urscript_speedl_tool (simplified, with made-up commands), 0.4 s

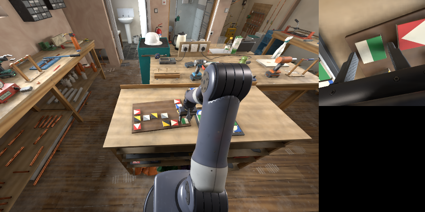R 183 639 473, 0 100 1, -100 0 -10, 58. Base. Camera 674, 0 72 69, 100 0 0

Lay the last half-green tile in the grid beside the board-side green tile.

speedl(in_tool([0.001, 0.000, 0.013, 0.00, 0.00, 0.00]), a=5)
rq_move(121)
set_base([0.000, 0.000, 0.000])
